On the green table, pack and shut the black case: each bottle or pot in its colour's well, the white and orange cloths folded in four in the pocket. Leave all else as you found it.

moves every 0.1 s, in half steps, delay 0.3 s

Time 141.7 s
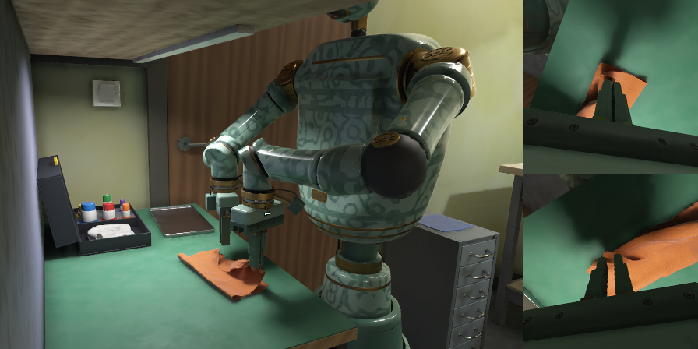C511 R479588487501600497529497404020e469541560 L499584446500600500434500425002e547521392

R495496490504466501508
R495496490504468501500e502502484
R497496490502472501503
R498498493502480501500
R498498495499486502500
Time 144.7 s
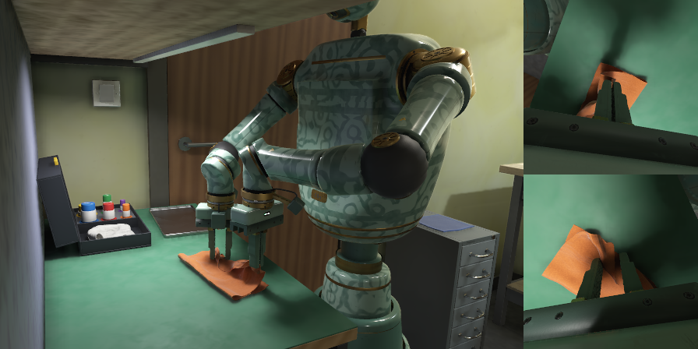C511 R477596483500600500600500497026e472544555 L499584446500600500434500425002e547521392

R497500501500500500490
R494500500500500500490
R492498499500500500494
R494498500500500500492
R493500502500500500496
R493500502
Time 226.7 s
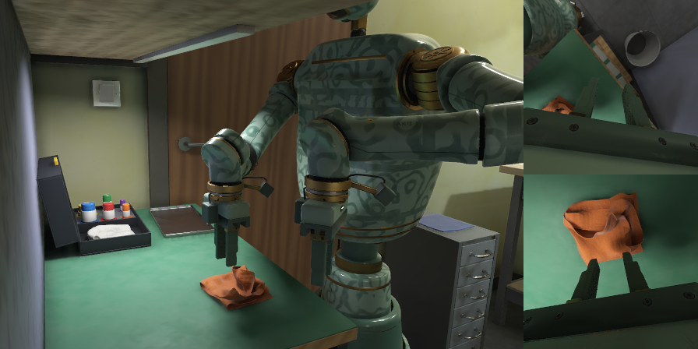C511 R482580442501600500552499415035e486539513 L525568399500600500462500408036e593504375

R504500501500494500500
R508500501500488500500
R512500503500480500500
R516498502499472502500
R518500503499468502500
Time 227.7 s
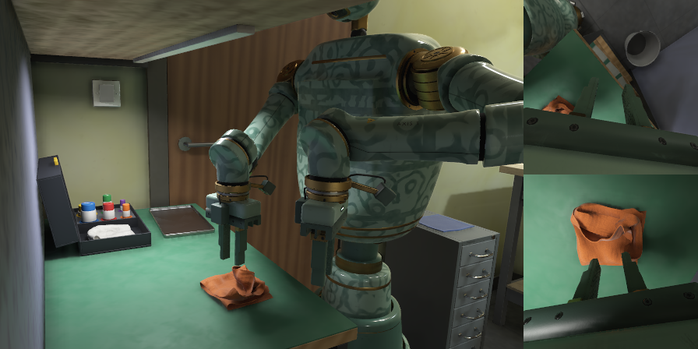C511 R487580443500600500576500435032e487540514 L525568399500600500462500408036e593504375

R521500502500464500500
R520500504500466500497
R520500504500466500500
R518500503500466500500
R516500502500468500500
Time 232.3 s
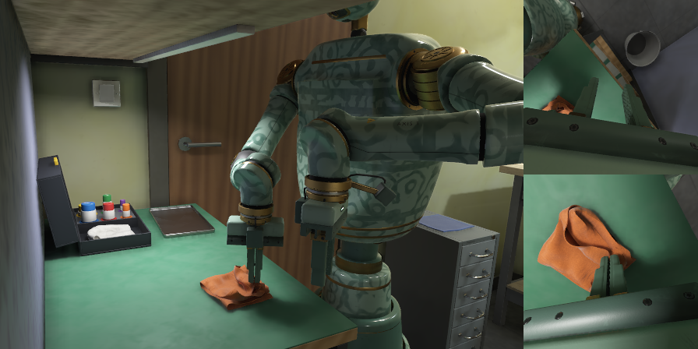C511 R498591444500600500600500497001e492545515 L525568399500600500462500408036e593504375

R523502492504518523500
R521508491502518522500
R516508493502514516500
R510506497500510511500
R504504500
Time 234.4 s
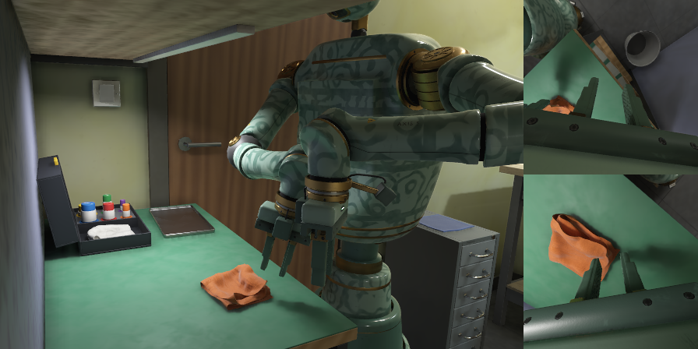C511 R506583441479598506593522472028e489533505 L525568399500600500462500408036e593504374

R463506518493532491504
R463506518493532491500
R465506518494532489504
R465504518492532488500
R463504518493532491503
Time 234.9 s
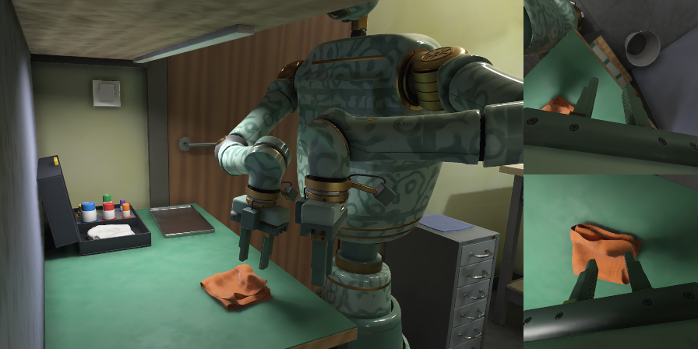C511 R496583446490599504582511443039e481535513 L525568399500600500462500408036e593504375

R465504518493530491500
R470504516495526491500
R477504510496520494500
R484502507497514497500
hold
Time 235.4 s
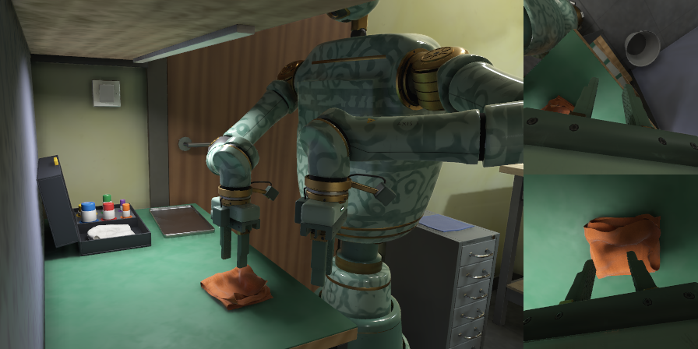C511 R486584451500600498561499421046e475537523 L525568399500600500462500408036e593504375

R499500502
hold
hold
R500516500
R497534501
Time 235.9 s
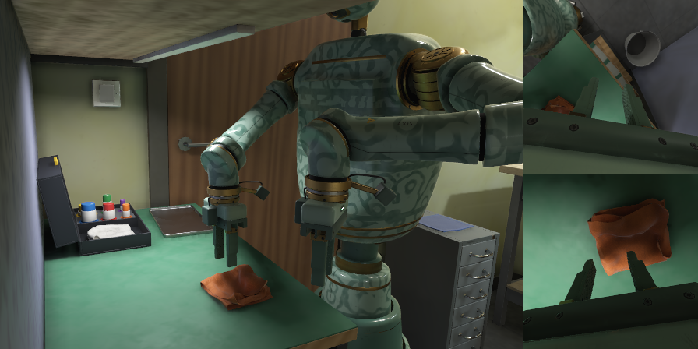C511 R482585453503600496552495415046e474538527 L525568399500600500462500408036e593504374

R499544502
R499546502e522522504
R500538500
R502528501
R500514500
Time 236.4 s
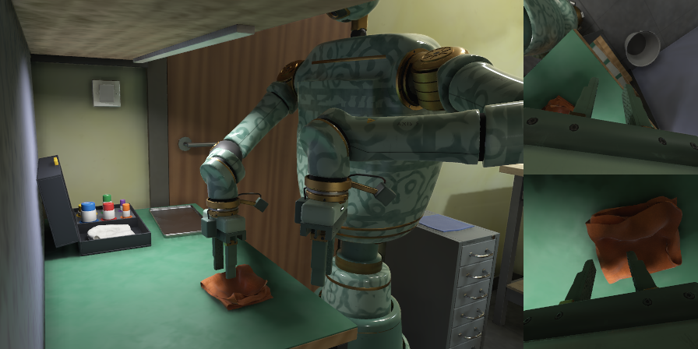C511 R482593453503600496553495415046e476540527 L525568399500600500462500408036e593504375

hold
hold
R503504497500500500490
R505504493500500500479
R506504490
R506504491500500500490
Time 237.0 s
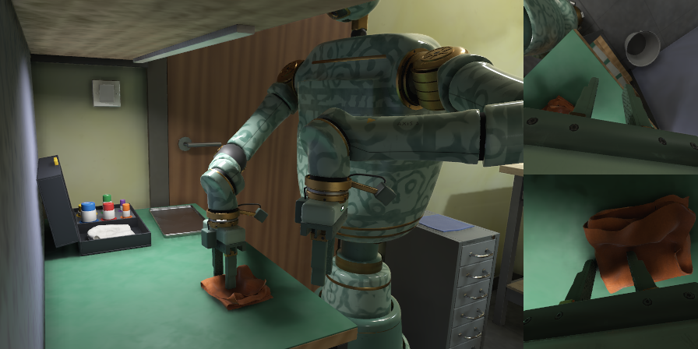C511 R482597453503600496553495415046e479542527 L525568399500600500462500408036e593504375

R508504490
R508504490500500500492
R509506488
R508506490500500500497
R508506490
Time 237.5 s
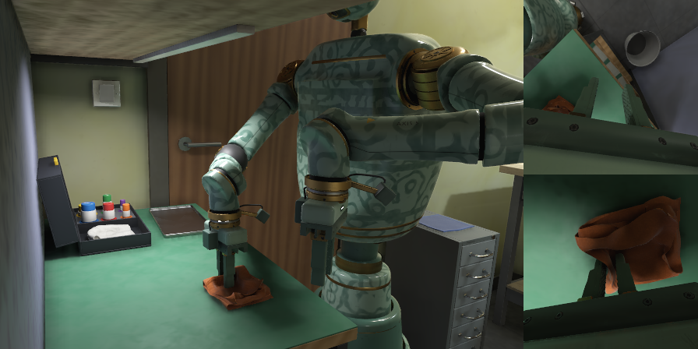C511 R483597451503600496553495415015e480542525 L525568399500600500462500408036e593504375

R507506492
R507504494
R507504494
R507504494501500498490
R506502496
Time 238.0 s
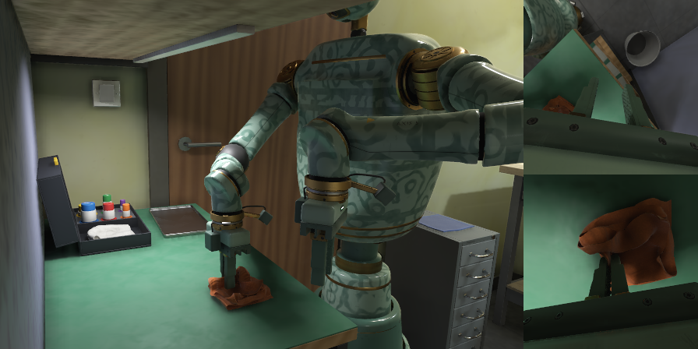C511 R484597449502600496553495415004e481542523 L525568399500600500462500408036e593504375

R507494494
R507482494
R505468493
R505458493
R506464496
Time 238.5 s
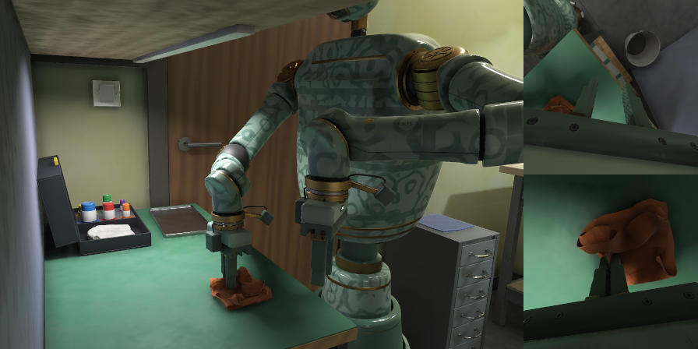C511 R485597448503600496553495415003e481541522 L525568399500600500462500408036e593504375

R503476497
R501486498
hold
hold
hold
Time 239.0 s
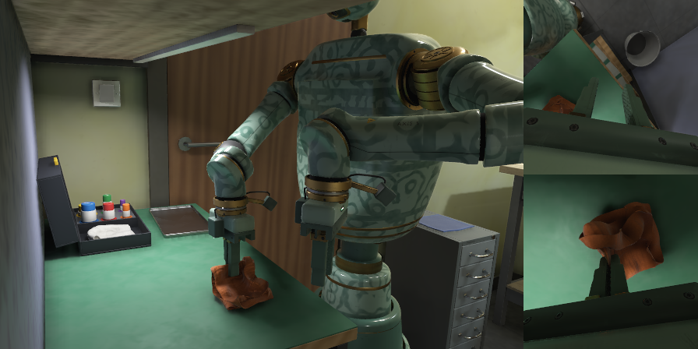C511 R486588446503600496553495415003e480539520 L525568399500600500462500408036e593504375

R497484503
R491464505
R483440511
R473426515500502500500
R459422523
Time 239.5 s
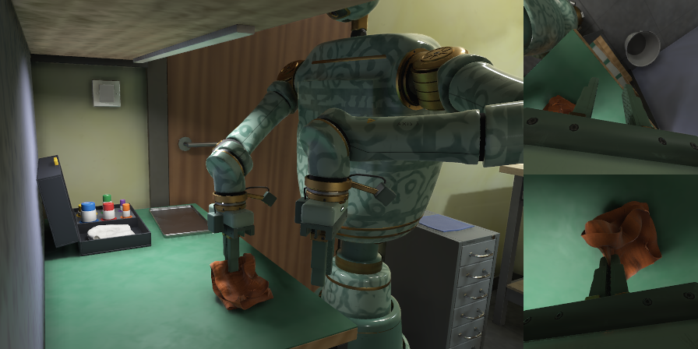C511 R486585446503600496553495415003e479538520 L525568399500600500462500408036e593504375

R448428529
R433444540502502501500
R419462548502504501500e462474541
R414478550502504501500e472486543
R411486551504504501500e476488544
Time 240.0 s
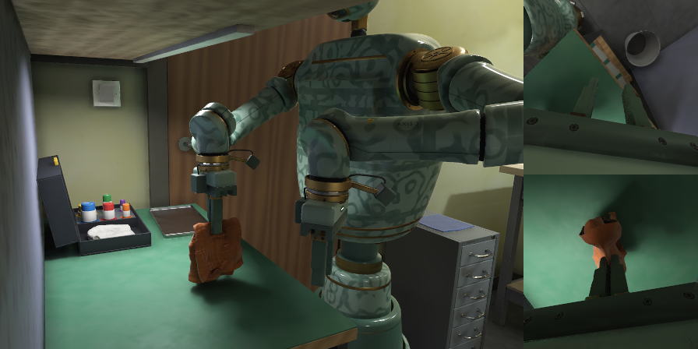C511 R475566452503600495552495415003e468529524 L525568399500600500462500408036e593504375

R411488553504504501500e479488543
R411490553502504501500
R411490551501504503500
R413490552503504503500
R411490553503504503500
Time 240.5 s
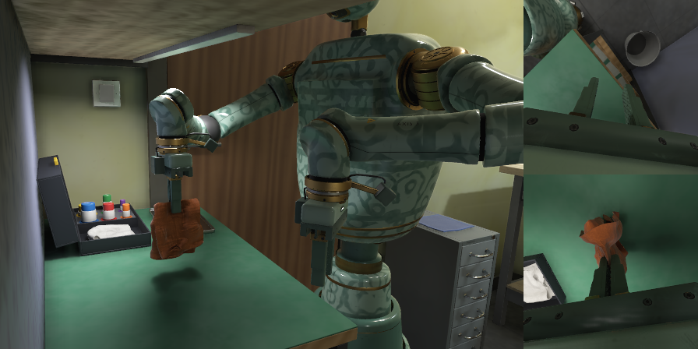C511 R451561466502600498549497413003e460524535 L525568399500600500462500408036e593504375

R412492556501504503500e491492522
R415496559e495496524
R419500563501502503500e495496524
R428504564
R439508562
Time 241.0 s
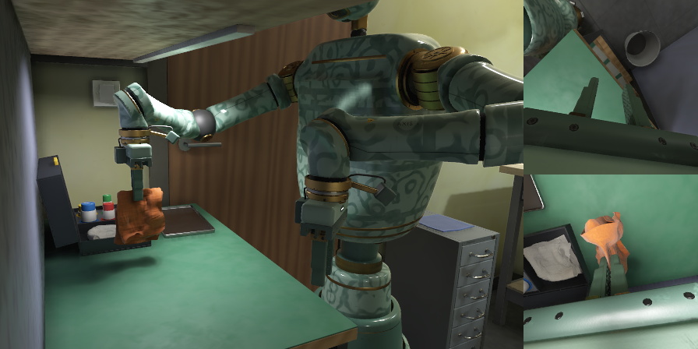C511 R426559481501600499546499411003e456520544 L525568399500600500462500408036e593504375

R455506549
R472504534
R487502516
hold
hold
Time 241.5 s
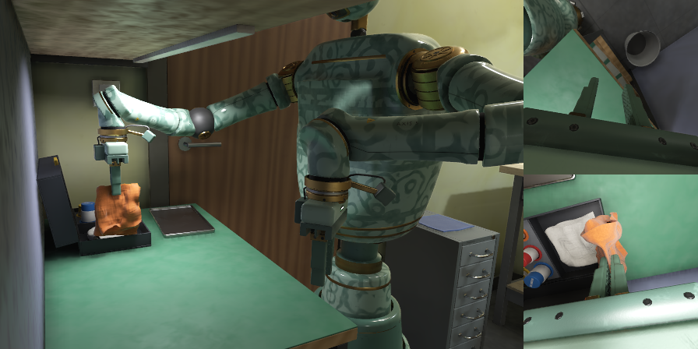C511 R410560496500600499546499411003e455519551 L525568399500600500462500408036e593504375

R500500500500502500500
hold
hold
hold
R502498501
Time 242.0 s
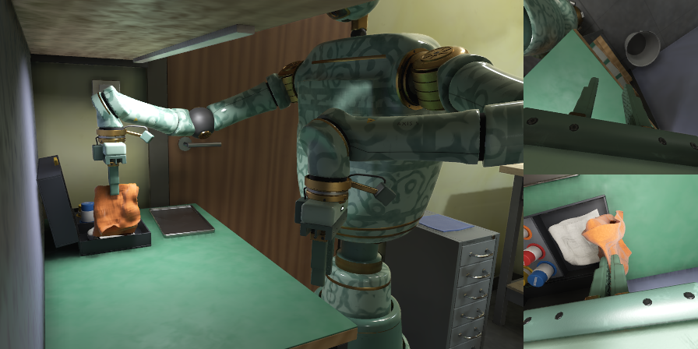C511 R409561497500600500545500411003e455519551 L525568399500600500462500408036e593504375

hold
hold
hold
hold
hold
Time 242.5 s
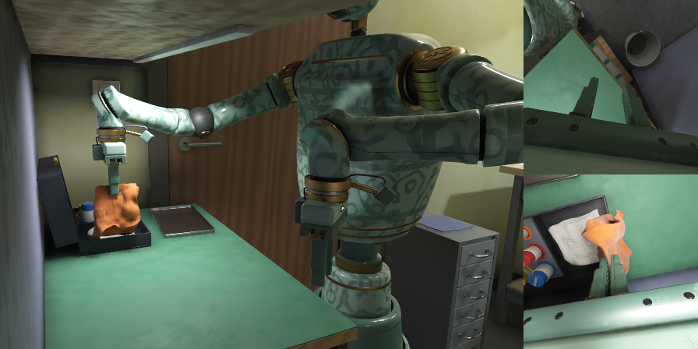C511 R409561497500600500545500411003e455519551 L525568399500600500462500408036e593504375

hold
hold
hold
hold
hold
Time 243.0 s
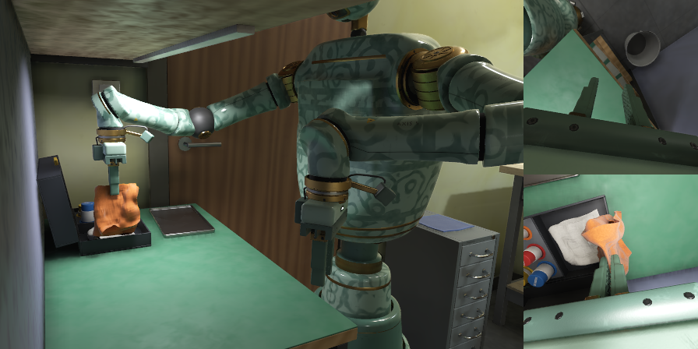C511 R409561497500600500545500411003e455519551 L525568399500600500462500408036e593504375

hold
hold
hold
hold
hold
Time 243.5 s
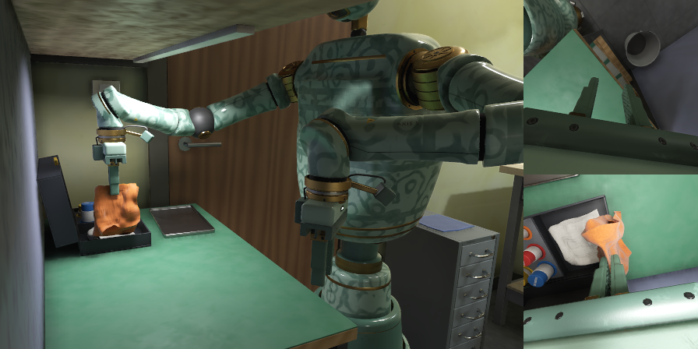C511 R409561497500600500545500411003e455519551 L525568399500600500462500408036e593504375

hold
hold
hold
hold
hold
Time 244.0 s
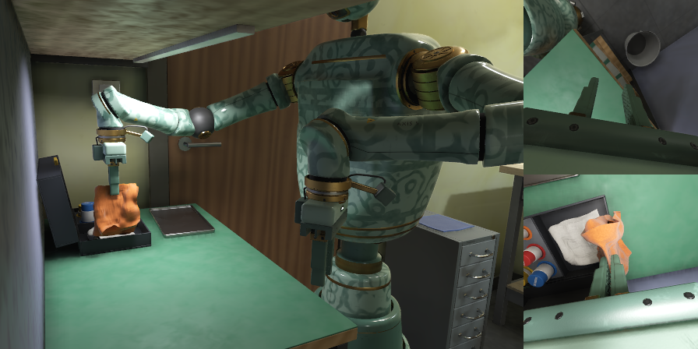C511 R409561497500600500545500411003e455519551 L525568399500600500462500408036e593504375

hold
hold
hold
R503514499
R503532497
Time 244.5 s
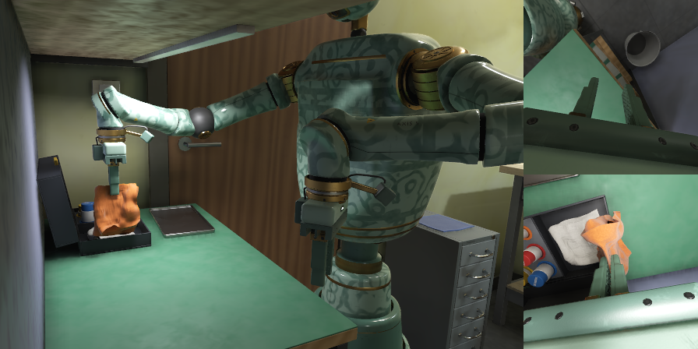C511 R409561497500600500545500411003e455519551 L525568399500600500462500408036e593504375

R500546500
R496548505
R489536523
R479520543
R475514553
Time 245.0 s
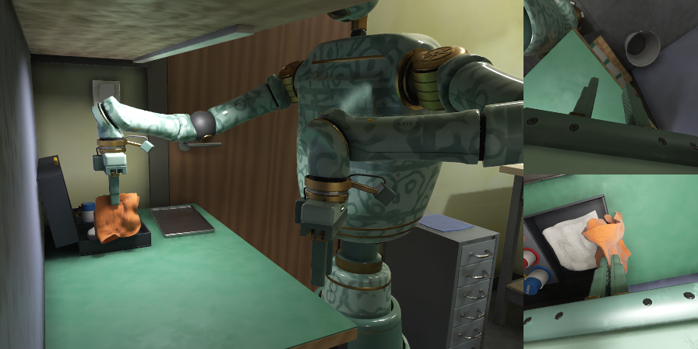C511 R409568497500600500545500411003e456521551 L525568399500600500462500408036e593504375

R473516554
R475522548
R477528547
R480534541
R482538534
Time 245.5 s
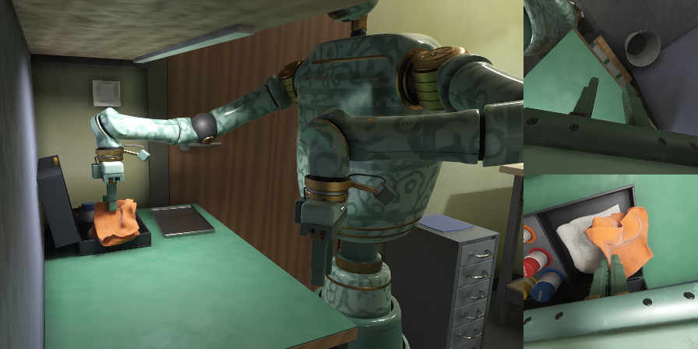C511 R403575509500600500545499411003e457523556 L525568399500600500462500408036e593504375

R487538527
R489538522
R491536518
R495530513
R497516507
